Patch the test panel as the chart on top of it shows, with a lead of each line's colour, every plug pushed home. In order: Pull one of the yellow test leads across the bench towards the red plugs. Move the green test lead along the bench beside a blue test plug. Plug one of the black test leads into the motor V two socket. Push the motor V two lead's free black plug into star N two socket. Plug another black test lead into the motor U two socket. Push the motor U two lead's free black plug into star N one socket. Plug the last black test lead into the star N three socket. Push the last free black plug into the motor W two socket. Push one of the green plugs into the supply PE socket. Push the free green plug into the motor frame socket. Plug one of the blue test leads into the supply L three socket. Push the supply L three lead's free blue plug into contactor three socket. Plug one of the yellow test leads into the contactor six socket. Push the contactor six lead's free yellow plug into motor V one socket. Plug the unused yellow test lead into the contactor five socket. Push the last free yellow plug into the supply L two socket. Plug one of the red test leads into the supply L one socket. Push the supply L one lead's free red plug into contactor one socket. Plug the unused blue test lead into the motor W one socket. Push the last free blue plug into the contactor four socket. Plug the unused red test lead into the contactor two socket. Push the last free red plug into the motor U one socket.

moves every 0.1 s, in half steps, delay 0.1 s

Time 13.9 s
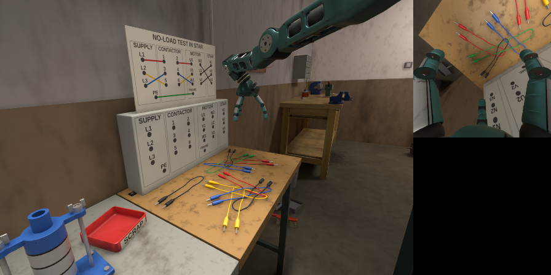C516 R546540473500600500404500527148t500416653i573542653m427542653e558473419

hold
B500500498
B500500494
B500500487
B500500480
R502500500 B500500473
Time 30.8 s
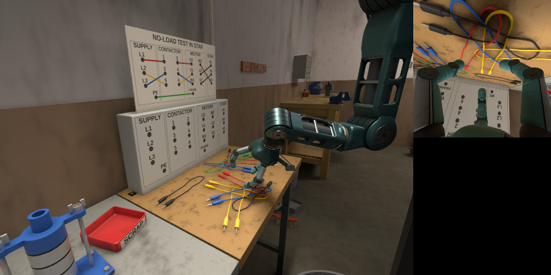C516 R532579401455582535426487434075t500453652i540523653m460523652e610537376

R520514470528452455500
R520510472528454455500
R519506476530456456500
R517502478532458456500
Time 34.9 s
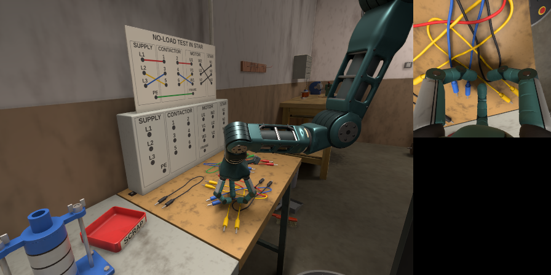C516 R519594383500600500498500400021t500481636i516509636m484509636e584533373

R500512500t500503500i498499500m502499500
Rt500506500i496498500m504498500
R500504500i496497500
Rt500504500i496497500m504498500
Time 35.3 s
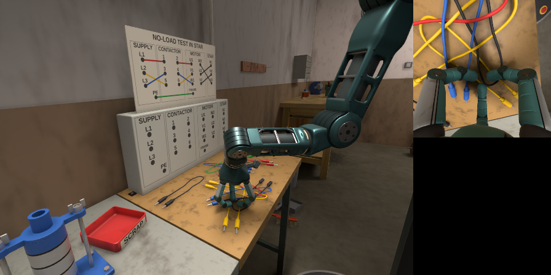C516 R519596383500600500498500400017t500483636i515509637m485508636e584533373

Rt500504500i496497500m504498500
Rt500504500i496497500m504498500
Rt500504500i495497500m504497500
Rt500505500i495497500m505497500
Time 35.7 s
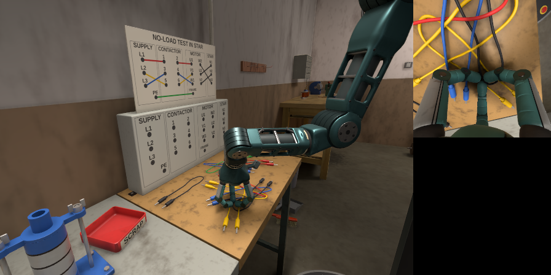C516 R519597383500600500498500400006t500489637i510506637m489506637e584533373

Rt500505500i495497499m505497499
Rt500506499i494497499m501499499
Rt500502498i497498497m503498497
Rt500505496i494496495m507496495
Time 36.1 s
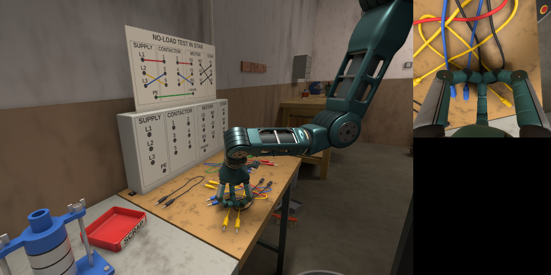C516 R518596383500600500498500400003t500492638i508505639m490506639e584533373

Ri493496494m508495495
hold
hold
R500496500t500505497
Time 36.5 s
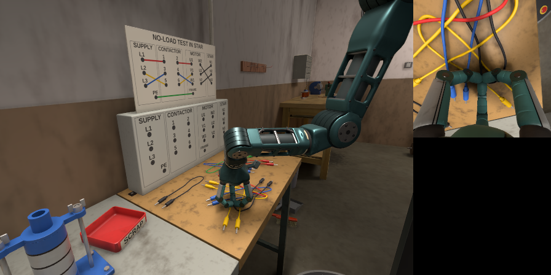C516 R519597383500600500498500400001t500492637i507504638m491505637e584533373

R500492500
R500486500
R500482500
R500480500
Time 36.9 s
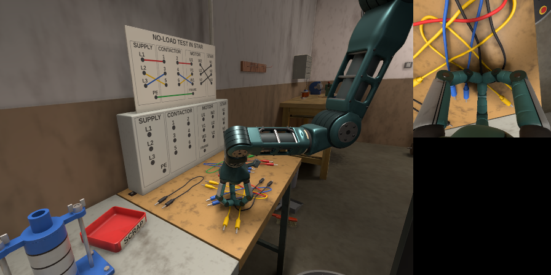C516 R519595383500600500498500400001t500492637i507504638m491505637e584534373

R500480500
R500484500
hold
hold
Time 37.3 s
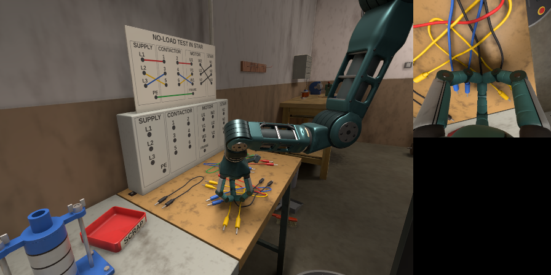C516 R519591383500600500498500400001t500492637i507504638m491505637e584534373

hold
R496476497500498500500t500506496i493496495m508496495
R495448493502496502500t500509493i489493490m512493491
R491418491505490507500t500511491i486492487m514492488
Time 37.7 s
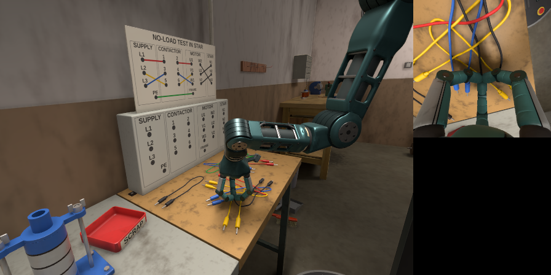C516 R519590383500600500498500400000t500492637i507504637m491505637e584534373

R493402491511482510500i486492488
R493392493514474514500
R495392495516472514500t500510493
R494392497516470514500
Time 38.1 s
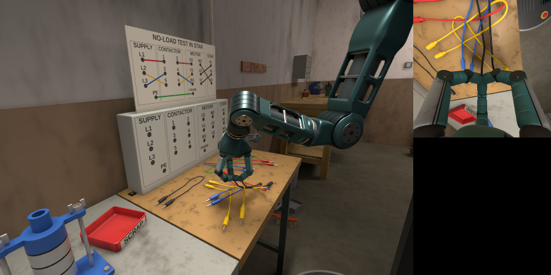C516 R517571382492600506510507401000t500493636i506503636m493504636e585534372

R494394499516472514500
R494412499513478512500
R496436499509484507500
R498468500
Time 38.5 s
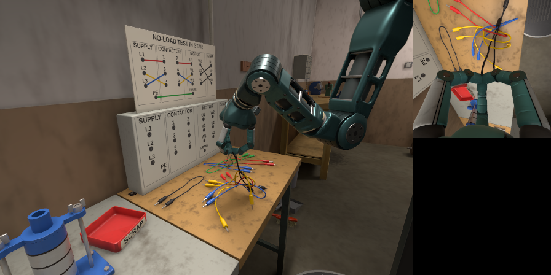C516 R515550381481597514527519406000t500493636i506503636m493504636e584534370

hold
R500498500500500500500
hold
R500500500
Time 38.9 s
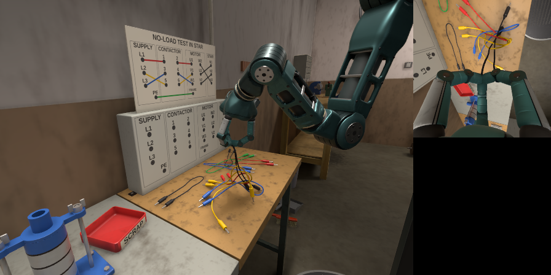C516 R515545381479597515530521407000t500493636i506503636m493504636e583533370

hold
hold
hold
hold
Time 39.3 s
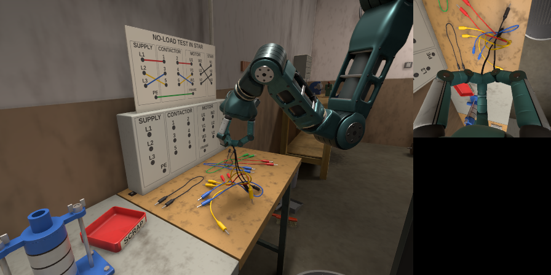C516 R515545381479596515530521407000t500493636i506503636m493504636e584533370

hold
hold
hold
hold
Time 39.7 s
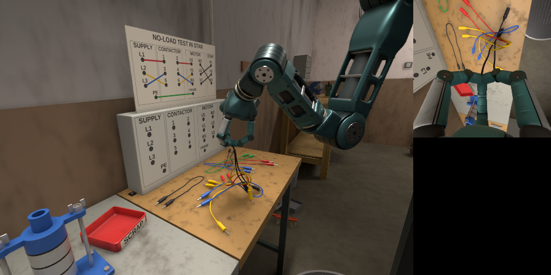C516 R515545381479597515530521407000t500493636i506503636m493504636e584533370

hold
hold
hold
hold
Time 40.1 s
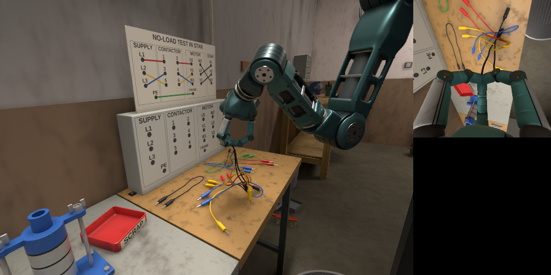C516 R515545381479597515530521407000t500493636i506503636m493504636e584533370

R502476502505498505500
R503450505513498508500
R507424509525502511500
R510412514533510513500
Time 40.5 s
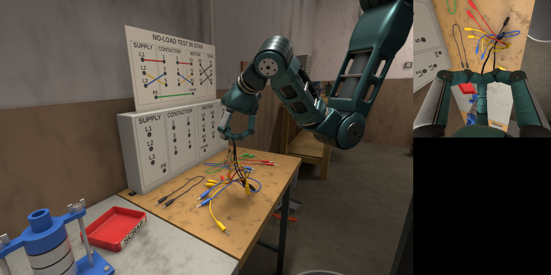C516 R516537383474594524529531409000t500493636i506503636m493504636e582533368

R510404517535518509500
R509404519533524507500
R509406521532530504500m512493490
R511412522528534502500
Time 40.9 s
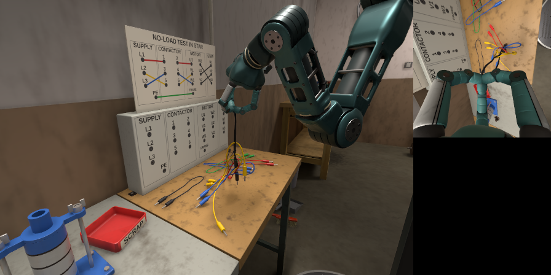C516 R518519387474585546515551415000t500493636i506503636m493504636e576530363

R508432517520534501500
R505456511510528501500
R503480506504516501500
R501492504
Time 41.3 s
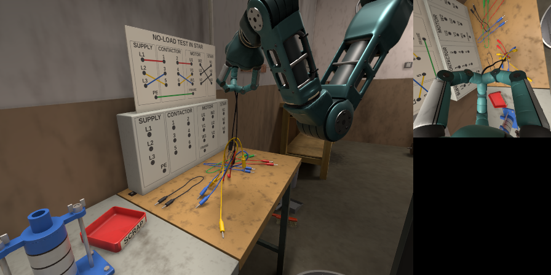C516 R519506390485578560497561421000t500493636i506503636m494504636e565523358

hold
R500500500
hold
hold
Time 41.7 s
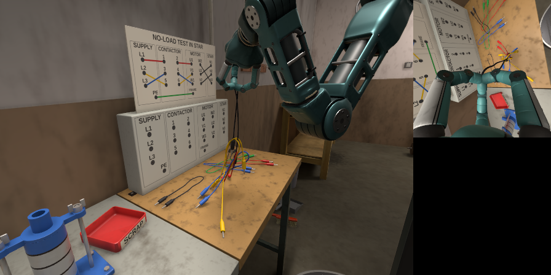C516 R519506390485578561497561421000t500493636i506503636m494504636e565523358

hold
hold
hold
hold
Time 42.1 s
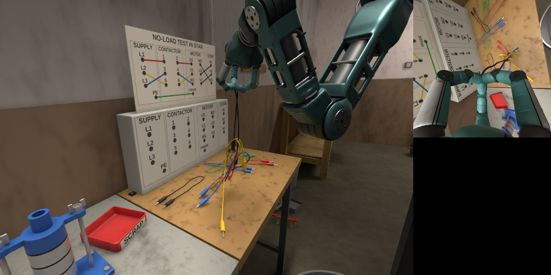C516 R519506390485578560497561421000t500493636i506503636m494504636e565523358

hold
hold
hold
hold
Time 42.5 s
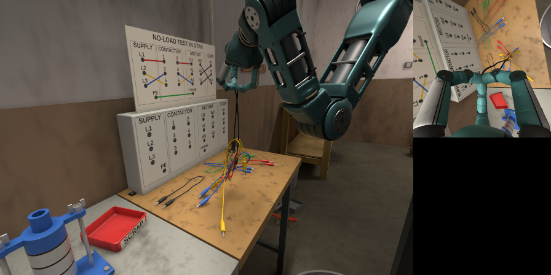C516 R519506390485578560497561421000t500493636i506503636m494504636e565523358

hold
hold
hold
hold
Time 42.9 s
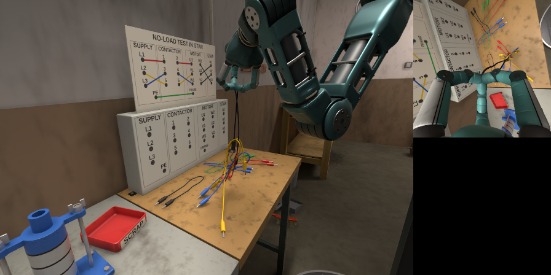C516 R519506390485578560497561421000t500493636i506503636m494504636e565523358

hold
hold
hold
hold
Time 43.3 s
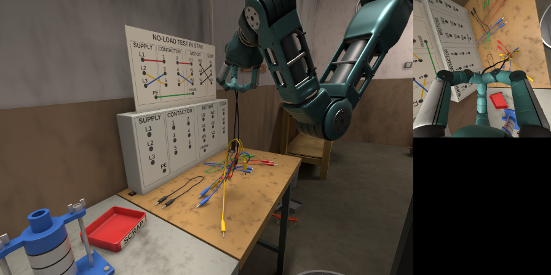C516 R519506390485578560497561421000t500493636i506503636m494504636e565523358

R494506511490490503500
R489514523477478503500
R482522532469462502500
R477526533465450501500
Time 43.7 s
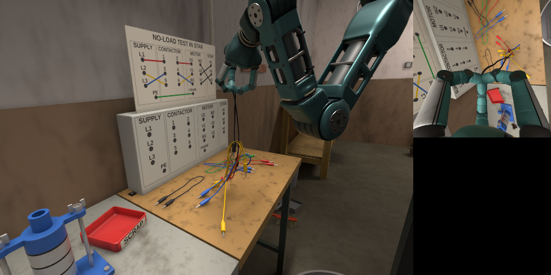C516 R517508393478584550504552415000t500493636i506503636m494504636e565524360

R478526527470440500500
R482526516474434498500
R487530504481432493500
R492536497483434490500
